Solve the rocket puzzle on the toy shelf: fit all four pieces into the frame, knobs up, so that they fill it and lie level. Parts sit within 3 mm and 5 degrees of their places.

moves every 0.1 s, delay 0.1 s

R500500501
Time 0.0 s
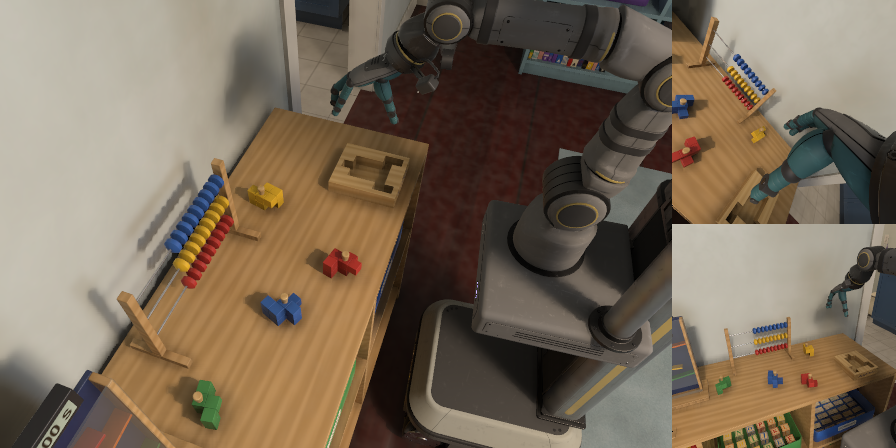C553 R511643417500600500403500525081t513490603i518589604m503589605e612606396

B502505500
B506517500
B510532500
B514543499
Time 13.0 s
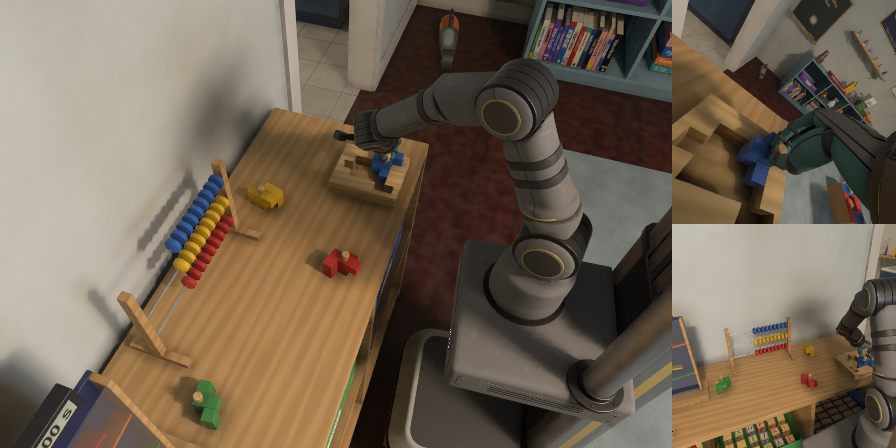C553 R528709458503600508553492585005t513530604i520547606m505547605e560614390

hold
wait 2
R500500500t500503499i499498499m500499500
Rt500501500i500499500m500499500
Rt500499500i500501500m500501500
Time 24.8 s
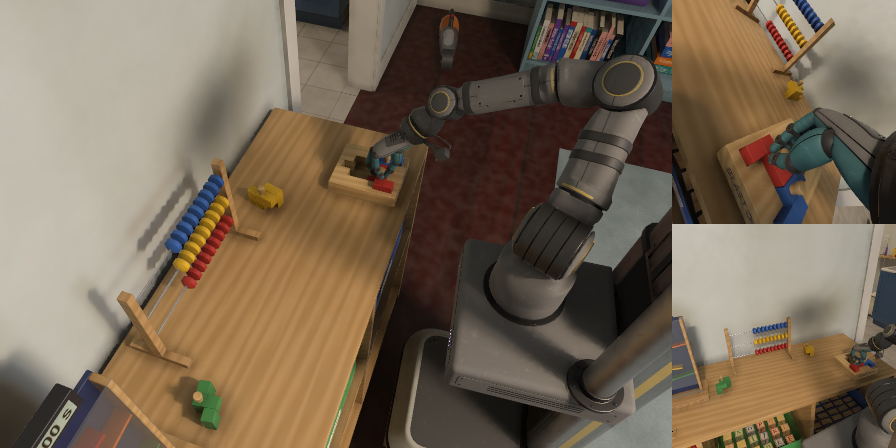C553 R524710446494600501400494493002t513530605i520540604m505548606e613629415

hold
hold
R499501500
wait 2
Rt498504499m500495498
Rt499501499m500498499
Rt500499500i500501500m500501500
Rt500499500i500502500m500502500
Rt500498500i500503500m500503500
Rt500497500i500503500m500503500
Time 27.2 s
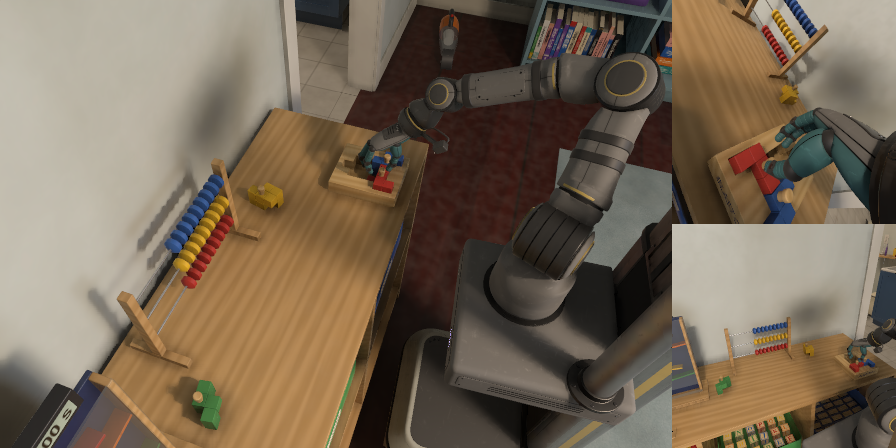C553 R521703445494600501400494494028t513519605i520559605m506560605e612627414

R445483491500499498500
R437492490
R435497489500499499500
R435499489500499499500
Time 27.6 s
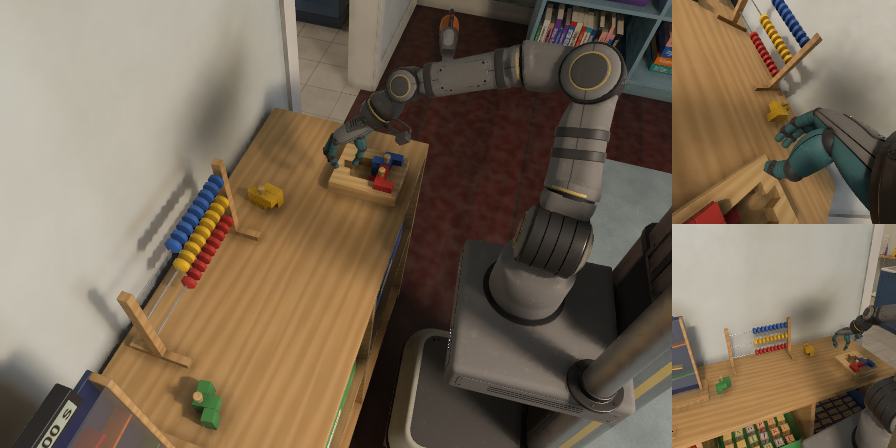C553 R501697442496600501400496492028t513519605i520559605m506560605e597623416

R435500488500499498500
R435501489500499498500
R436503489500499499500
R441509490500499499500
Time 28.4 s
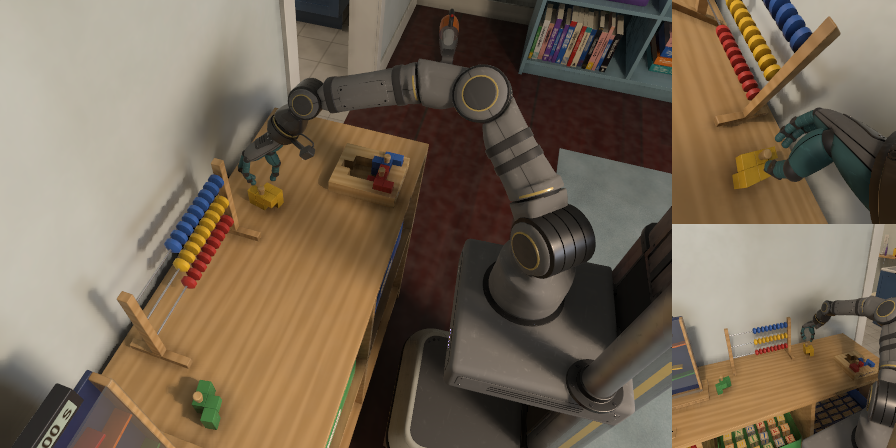C553 R459703435500600499401500490028t513519605i520559605m506560605e559635420

hold
hold
R500500500
hold
R500503500
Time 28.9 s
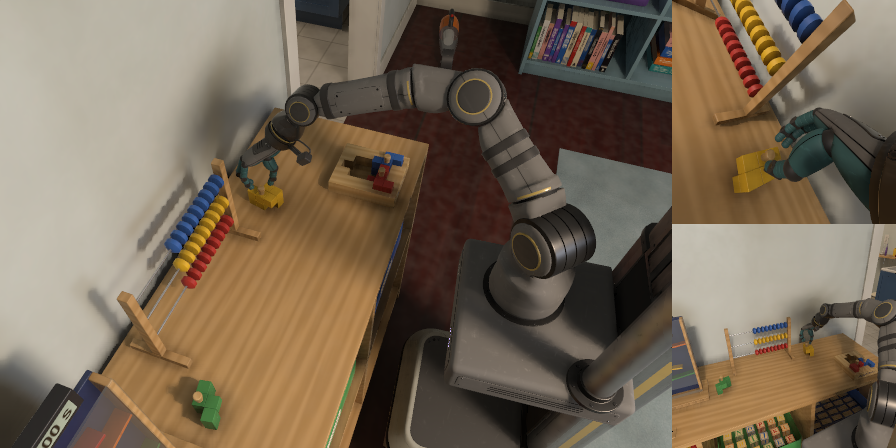C553 R458705435500600500401500490028t513519605i520559605m506560605e557637420

R501508500
R501513500
R500515500
R500512500
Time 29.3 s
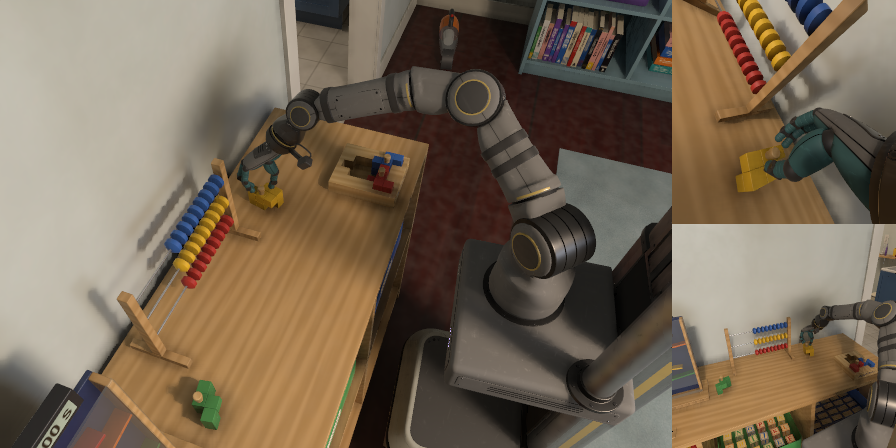C553 R458709435500600500401500490028t513519605i520559605m506560605e557638421

R500507500
hold
hold
Rt500506500i500495500m500495500
hold
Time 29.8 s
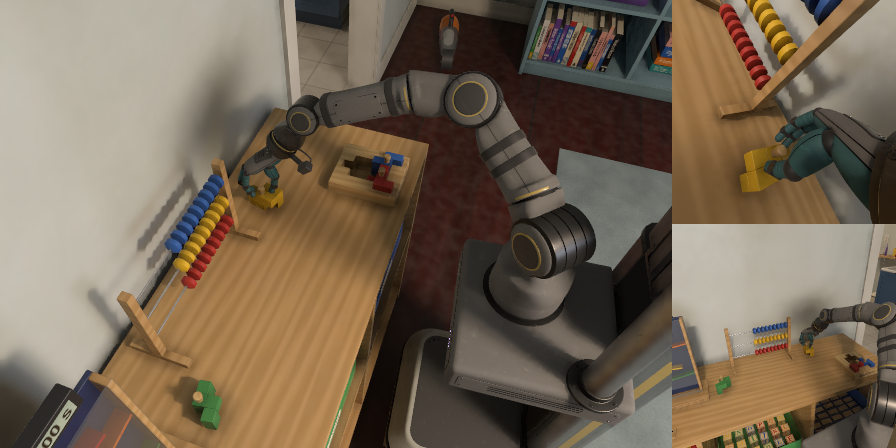C553 R458711435500600500401500490028t513519605i520559605m506560605e556640421

Ri500495500m500494500
Rt500505500i500494500m500494500
Rt500504500i500495500m500494500
Rt500504500i500494500m500494500
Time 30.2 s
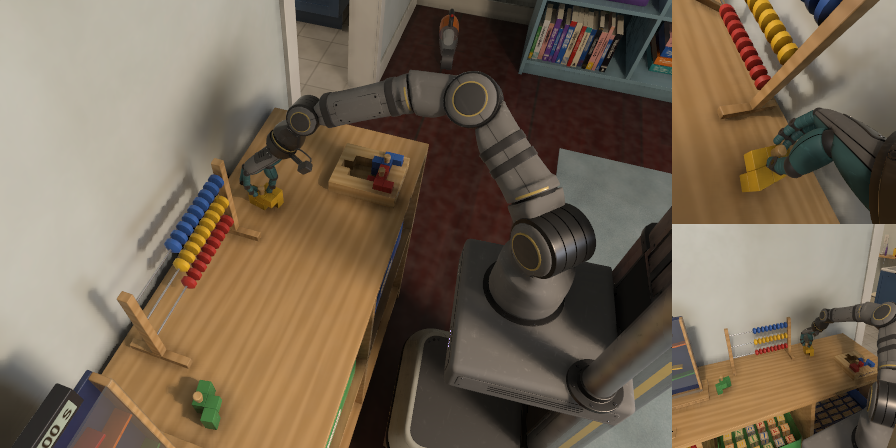C553 R458711435500600500401500490017t513525605i520554605m506554606e556640421

Rt500505500i500494500m500494500
Rt500505500i500494500m500494500
Rt499500500i500494500m500499500
Rt500505498i499498499m499497498
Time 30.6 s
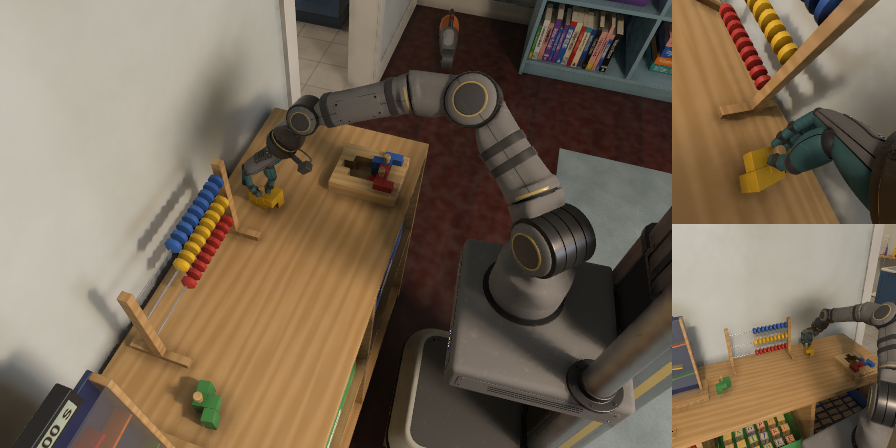C553 R458711435500600500401500490008t513528605i521548606m506549606e556640421

Rt500509497i498497498m499496497
Rt501514495i498497497m499494496
R500500500t501510497m500495498
R500501500
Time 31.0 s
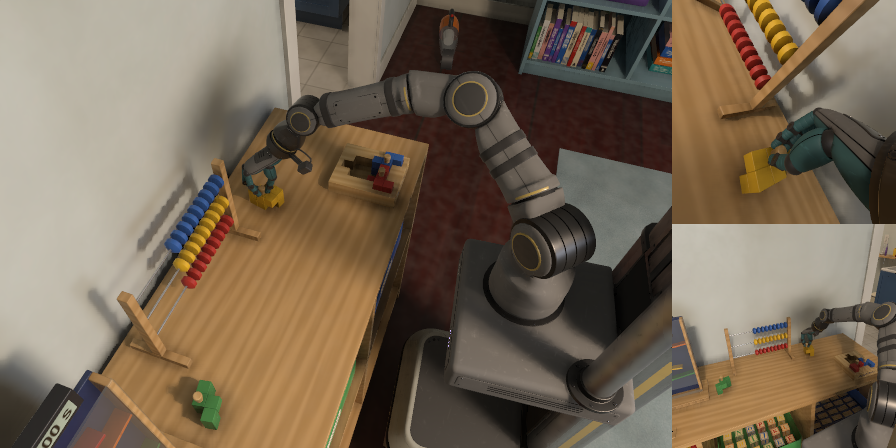C553 R458711435500600500401500490005t513529604i520546605m505548605e556640421

R500502500
hold
hold
R500494500t500509497
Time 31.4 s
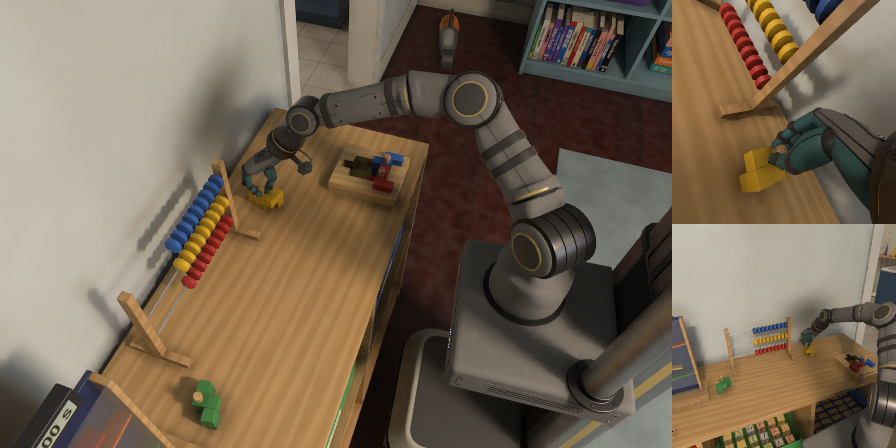C553 R458711435500600500401500490005t513529604i520547605m506548605e556640421

R501485501t500508497i499496499
R503469501t500508498m500496498
R508459502500499500500t500507498
R518456505500497500500i500497499
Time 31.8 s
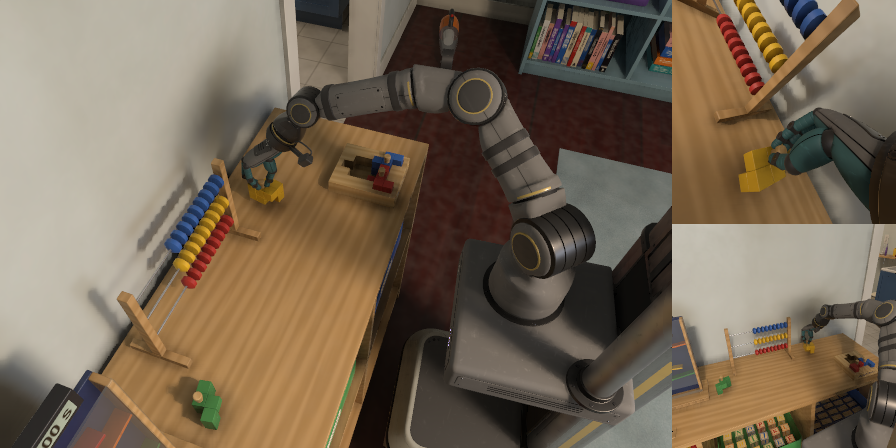C553 R459704435500600500401500490005t513529604i520546605m506548606e557638421

R531460509499494500500t500507498
R545472514499493500500
R554484516499492500500
R559494517500492500500
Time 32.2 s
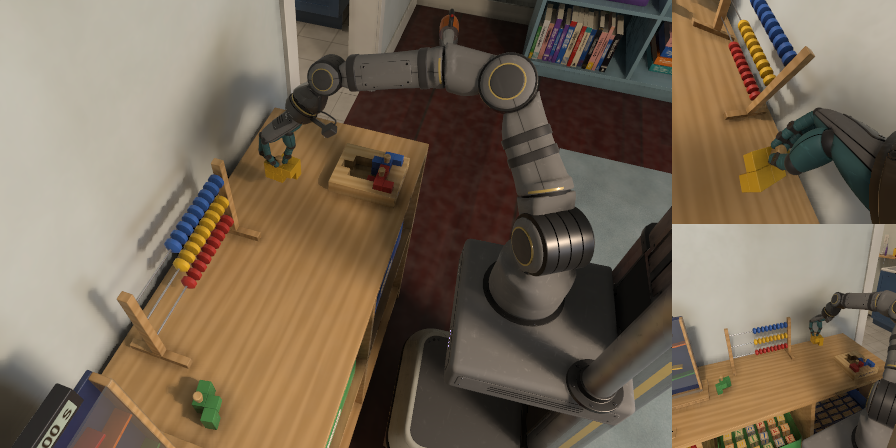C553 R472691439500600500401500483005t513529604i521546605m506548605e568631421

R560498517500491499500
R560500518500491499500
R559501518499491499500
R556503516499493500500
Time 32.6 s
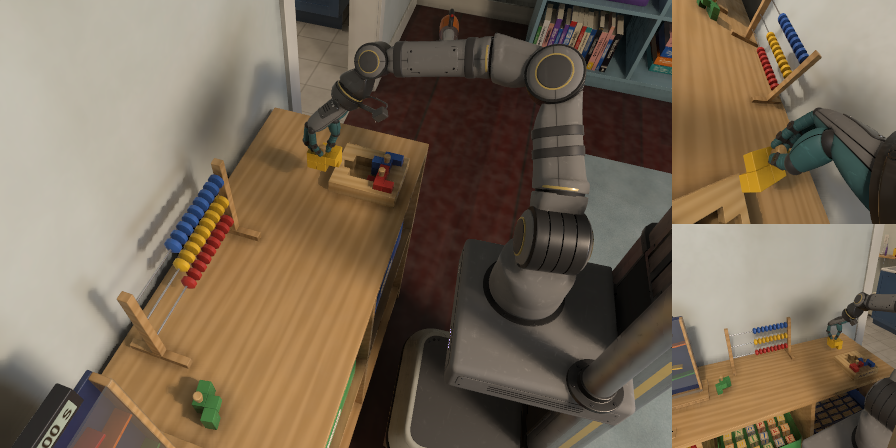C553 R495690445500600501404500472005t513529604i521546605m506548605e586629423

R549505514
R536508510499498499500
R523510507
R511507503
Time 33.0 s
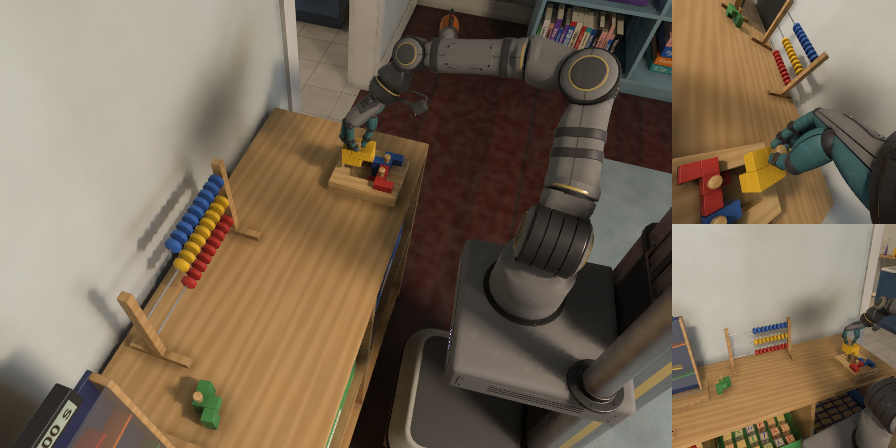C553 R511692450499600500406499467005t513529604i521546605m506548605e600630422

hold
R500501500
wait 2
R500500500501501500500
R500501500502502501500
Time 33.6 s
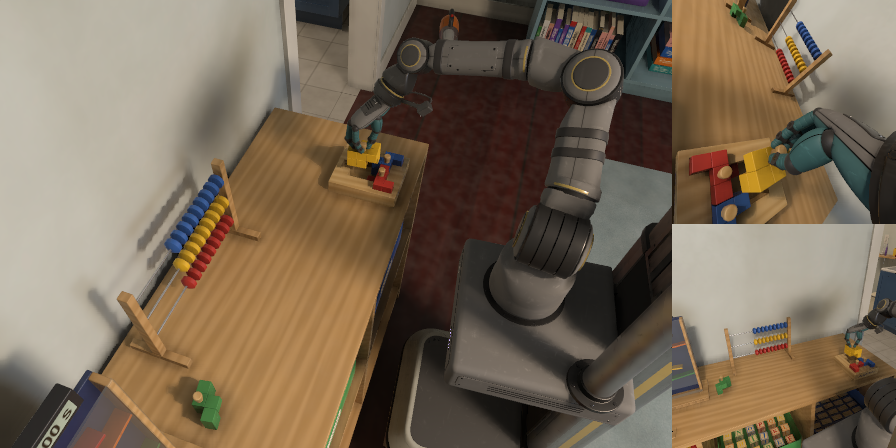C553 R513694451500600500406500467005t513529604i521546605m506548605e602631422

R500502500503502501500
R500503500503503501500
R499503500
R499504500
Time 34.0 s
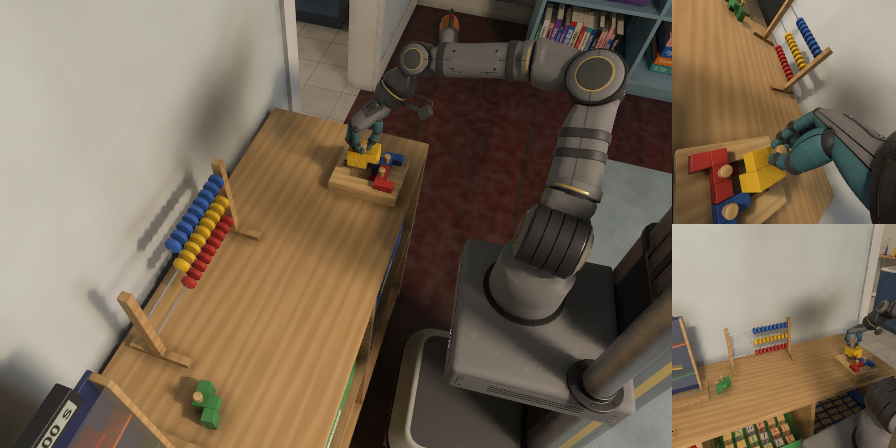C553 R514695451499600503405500469005t513529604i521546605m506548605e603630421

R499505500
R500506500
R500506500
R500507500
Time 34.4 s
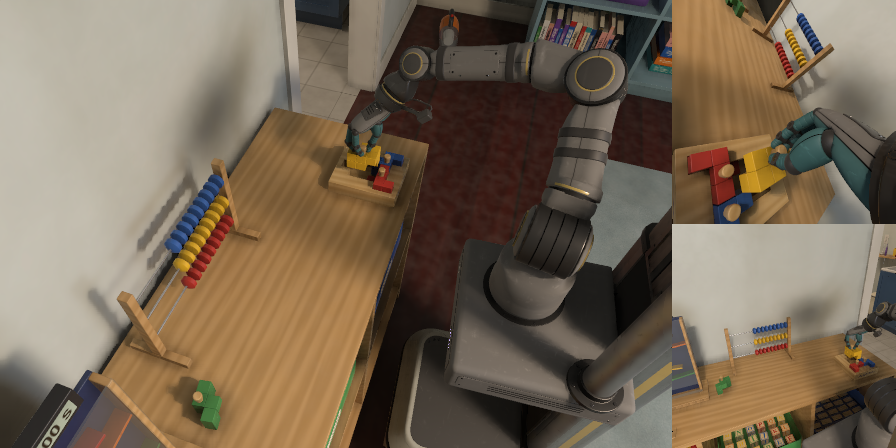C553 R513696451499600503404500470005t513529604i521546605m506548605e603630421

R500506500
R499505500
R499504500
R500503500
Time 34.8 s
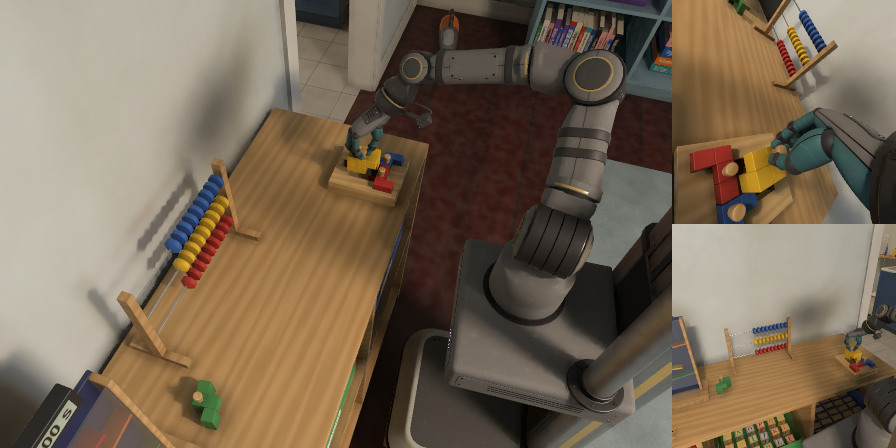C553 R514699451499600503405500470005t513529604i521546605m506548605e603631422

R501503501
R501504501
R501506501
R501506501
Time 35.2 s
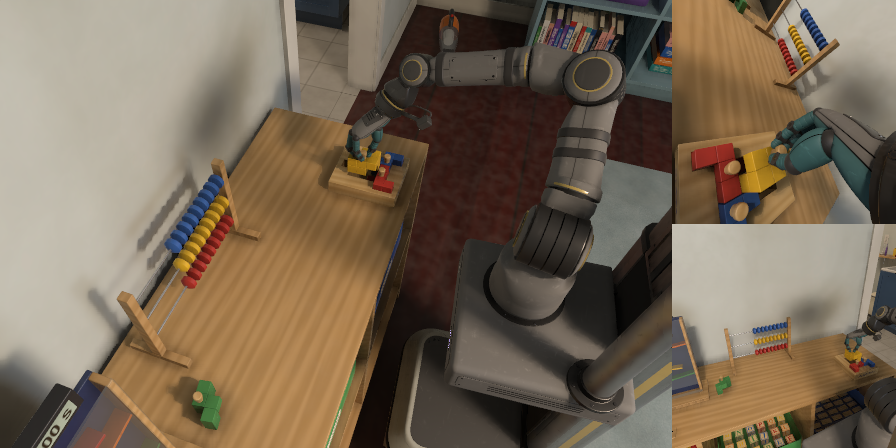C553 R514700451499600503404500470005t513529604i521546605m506548605e603632422

R501506500
R500505500
R500504500
R500503500
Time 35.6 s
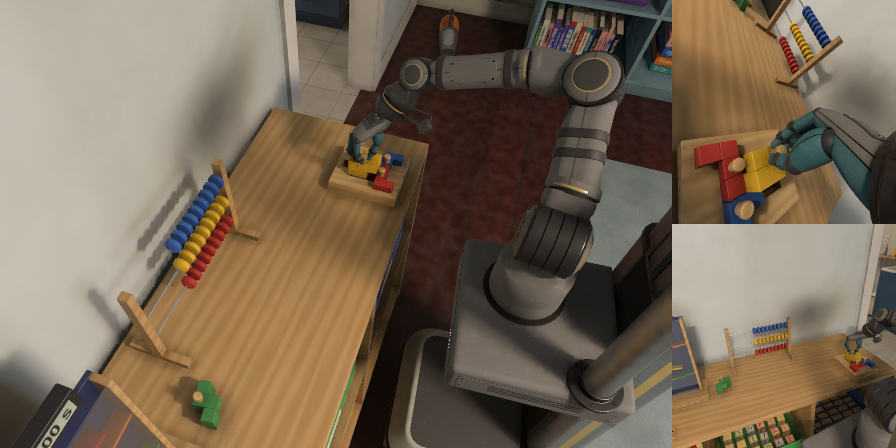C553 R514703451499600503404500470005t513529604i521546605m506548605e603632423

R499504500
R499505500
R499506500
R499506499
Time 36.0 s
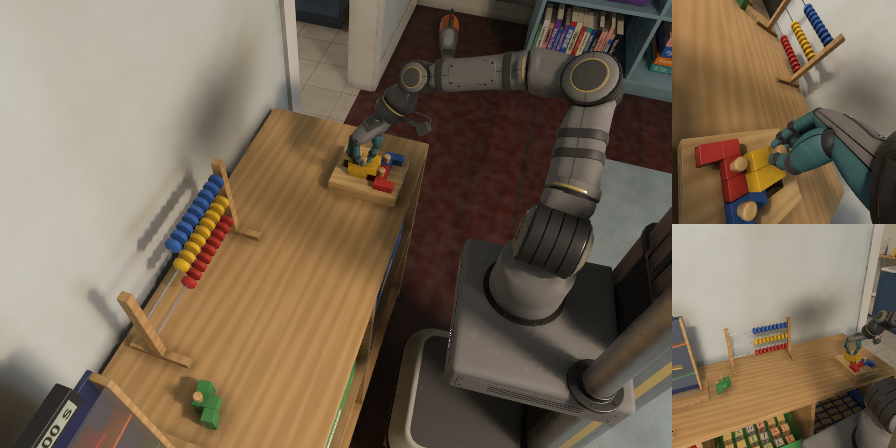C553 R514704451499600503404500470005t513529604i521546605m506548605e603633423

R499506499
R499506500
R500506500
R500506500
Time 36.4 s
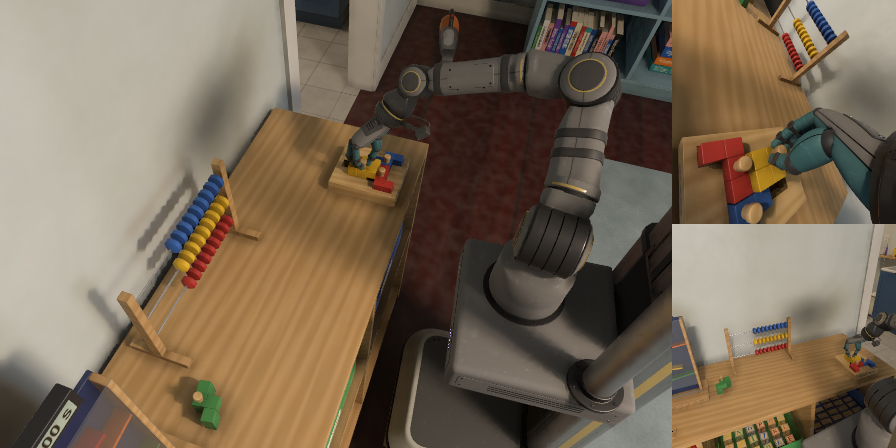C553 R514707451499600503405500470005t513529604i521546605m506548605e603634424

R500506500
R499506500
R499505500
hold
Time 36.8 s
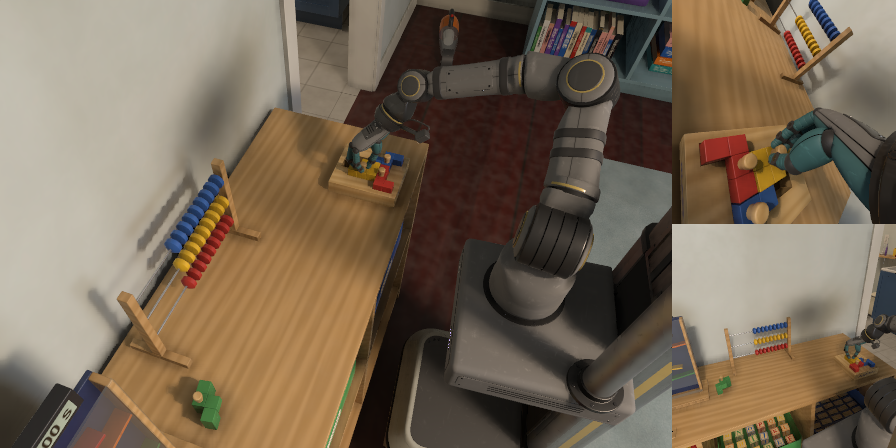C553 R514709451499600503405500470005t513529604i521546605m506548605e603635425

hold
Rt501504499i499499500m499497499
Rt500501500i500499500m500499500
Rt500499500i500501500m500501500
Rt500498500i500502500m501502500
Rt500497500i500503500m500503500
Rt500497500i500503500m500503500
Rt500491500i501510500m500509500
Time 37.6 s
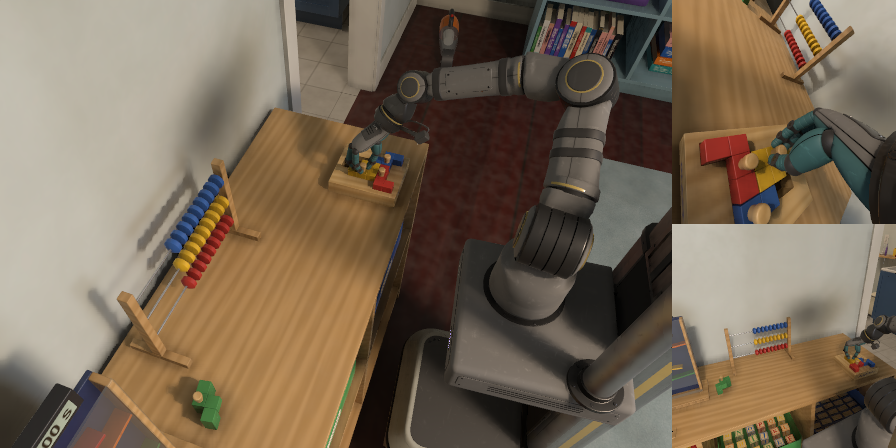C553 R514710451499600503405500470008t513528604i520548605m506550606e603635425

Rt500487500i500512500m500512499
Rt500486500i500509500m499512499
Rt500489500m499506500
Ri499501500m500500501
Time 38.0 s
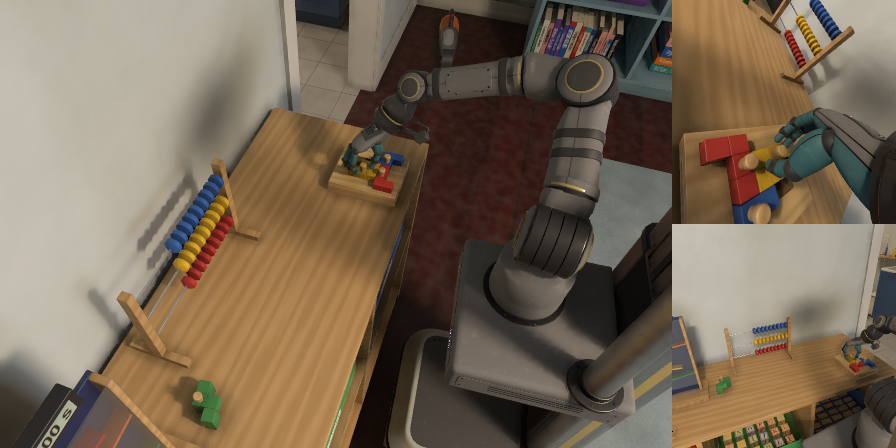C553 R514710451499600503405500470028t513518604i521559605m506561605e603635425

hold
Rt500499500m500499500
Rt500503500i500499500
Rt500509500i500497500m500498499
Rt500510499m500497499
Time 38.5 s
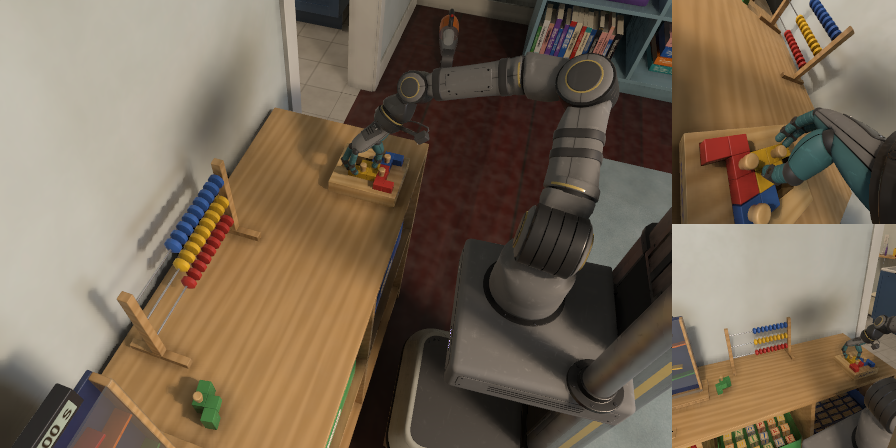C553 R514710451499600503405500470034t513513604i520559605m505562605e603635425

hold
Rt500506499m500497499
R499494499t500498501i500503500m500500501e499494496
R499486498m500501501
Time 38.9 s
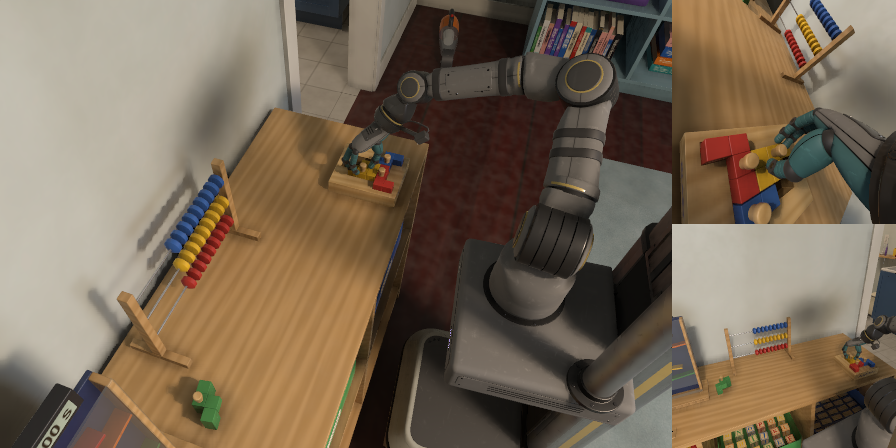C553 R514710451499600503405500470023t513522603i520557605m505558604e603635425

R497476490500501500500
R494469479
R489472464500502500500
R485480450500503500500
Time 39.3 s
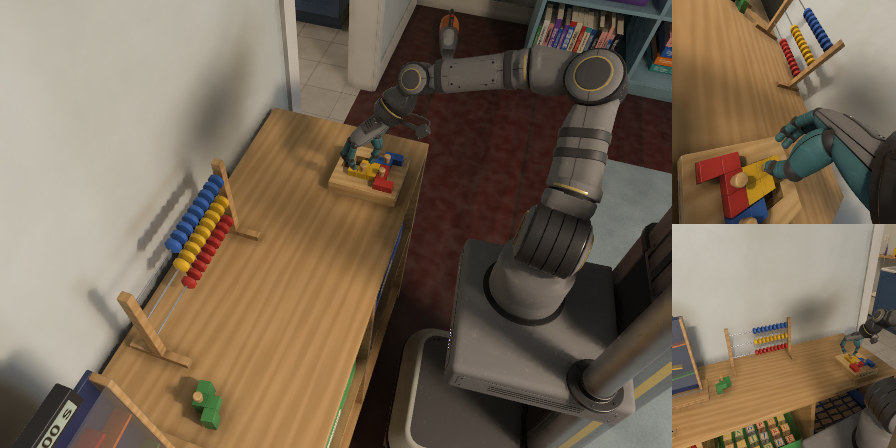C553 R513701446499600504404500471028t513519604i520560605m505560605e603630421

R484490442500504500500
R483496439499505500500
R483499438499507500500
R483500438499508500500
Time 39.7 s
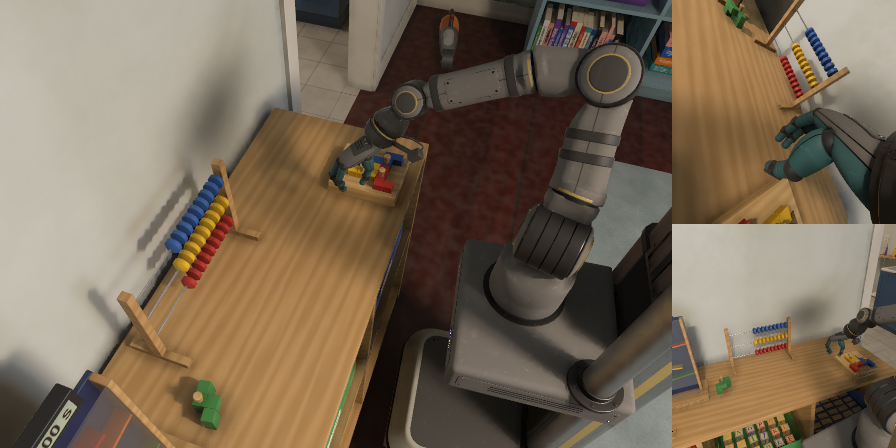C553 R506697424499600504403500477028t513519604i520560605m505560605e601620411

R483500438499508500500
R483500438499508501500
R482500439499508501500
R480501440499508500500
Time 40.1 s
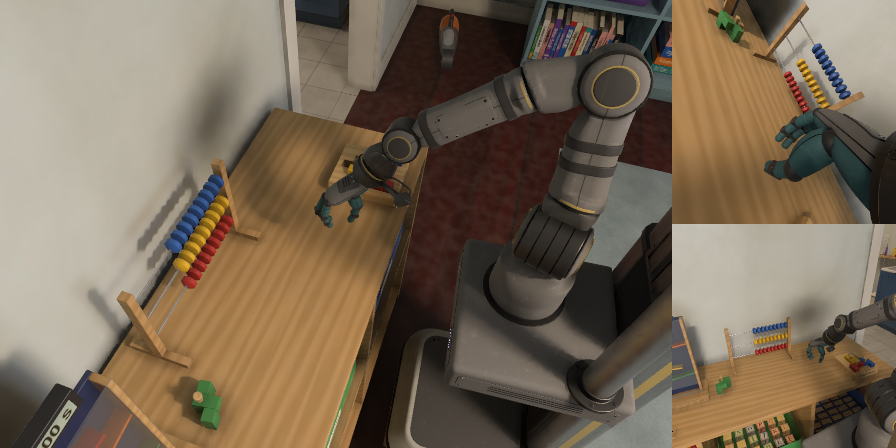C553 R500697400499600503401500488028t513519605i520560605m505560605e593610396

R476500442499508500500
R472500443498508500500
R467500445498508501500
R463500447499507501500
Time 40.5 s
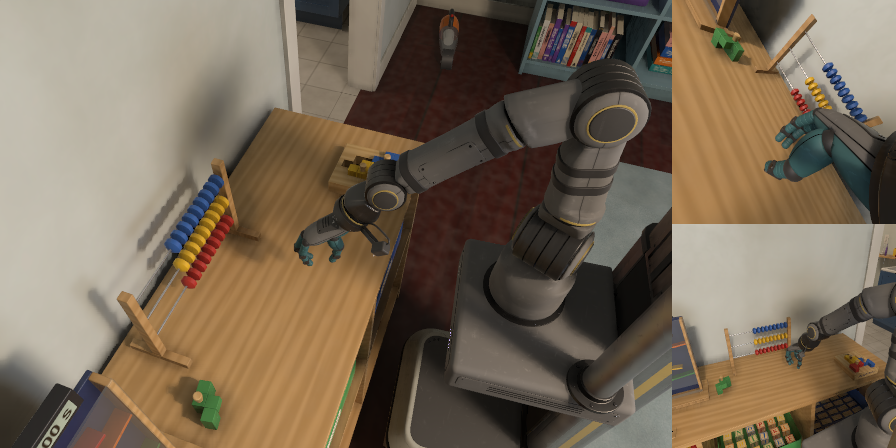C553 R490697378500600502400500499028t513519605i520560605m505560605e583606379

R460500450499507501500
R459499451499508500500
R457499452499508500500
R457499453499508501500
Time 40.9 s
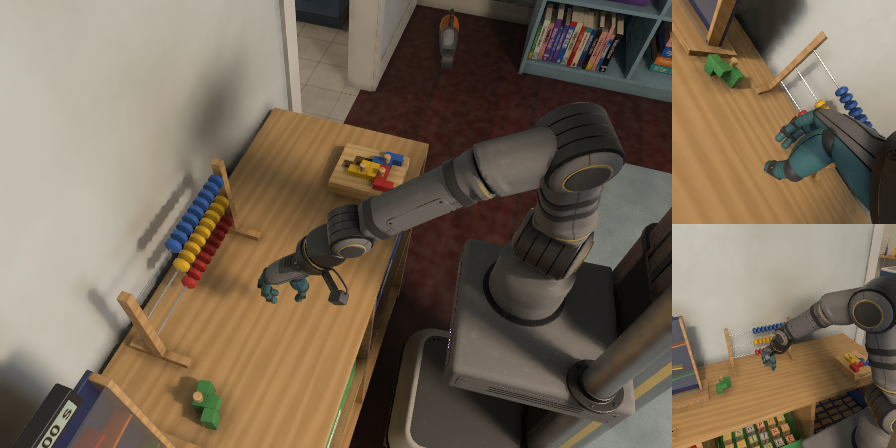C553 R475697359501600502400500510028t513519605i520560605m505560605e570609361

R457499453499508501500
R457499453499508501500
R457500453499507501500e472536463
R457501454499505501500
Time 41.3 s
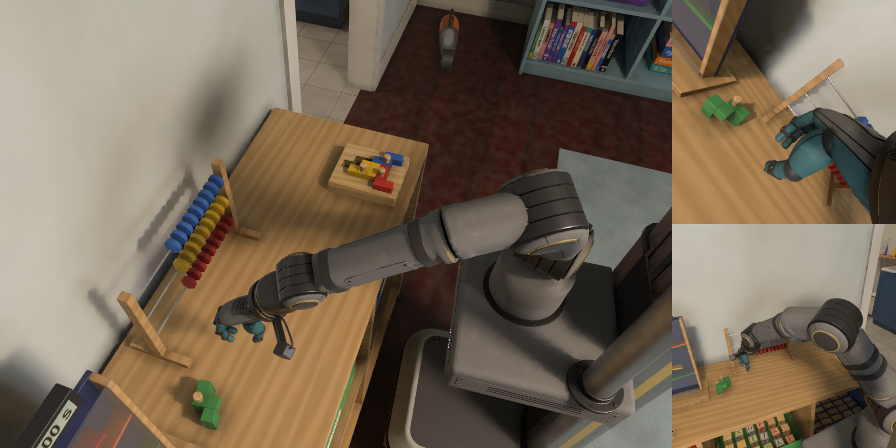C553 R459697340501600501402501520028t513519605i520560605m505560605e558619345

R461506457499503501500
R466512463499502501500
R476517475
R487518487
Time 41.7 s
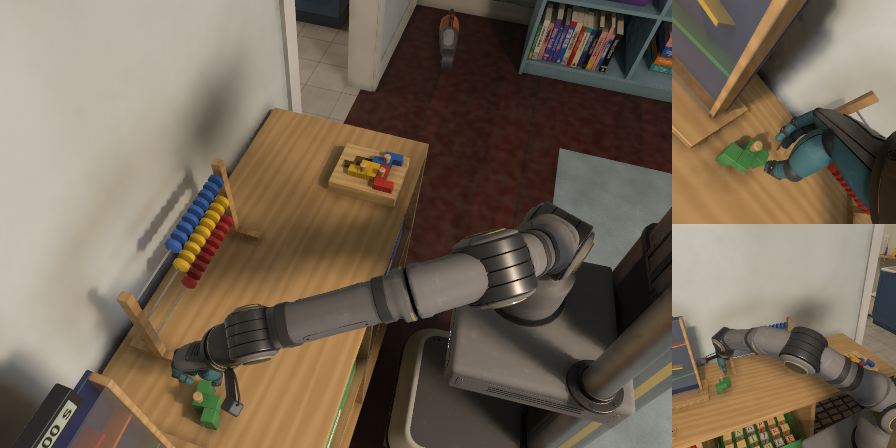C553 R445701324501600500403501524028t513519605i520560605m505560605e547634336

R495512496500500501500
hold
hold
hold
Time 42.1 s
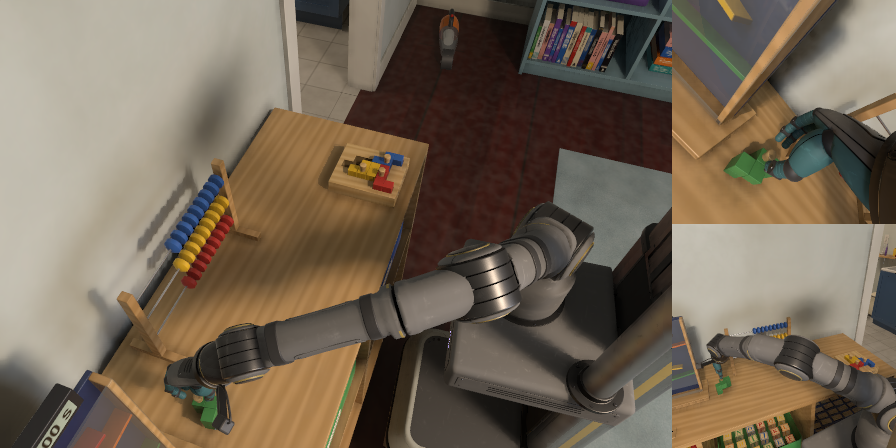C553 R443705321500600500403500525028t513519605i520560605m505560605e543640334

hold
hold
R499498502
hold
R500498502
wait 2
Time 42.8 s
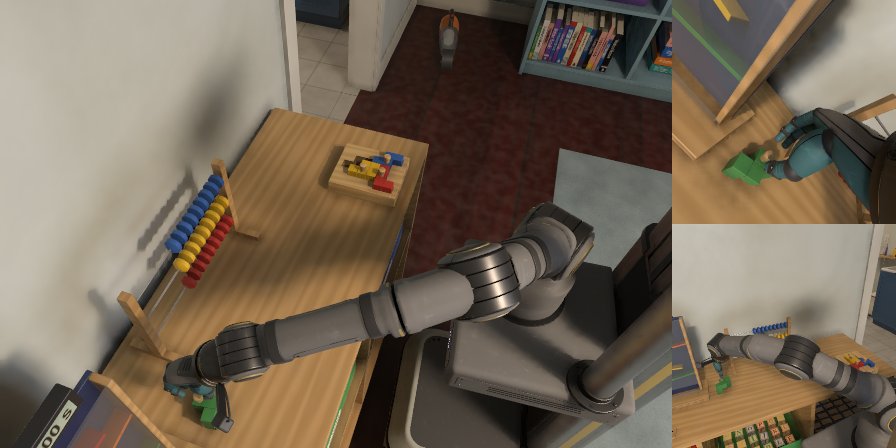C553 R442705322500600500403500525028t513519605i520560605m505560605e543640334

hold
R500505501
R500511500
R500515500
R501515501
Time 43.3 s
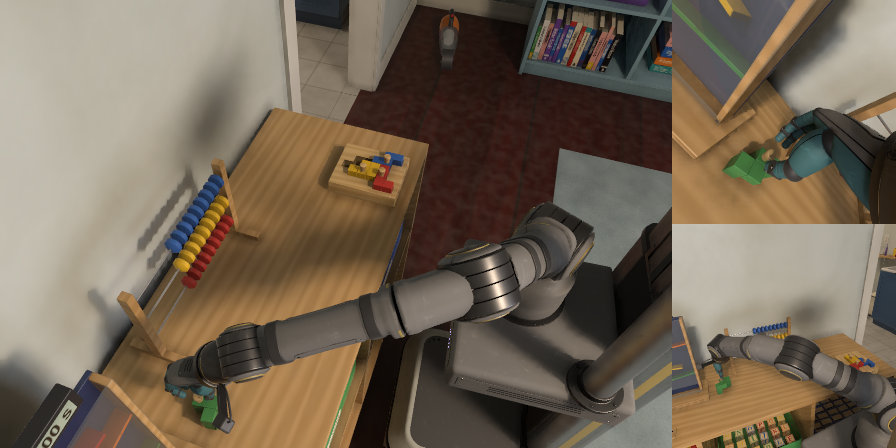C553 R443707322500600500403500524028t513519605i520560605m505560605e543640334

R501510501
hold
hold
Rt500503500i500498500m500497500
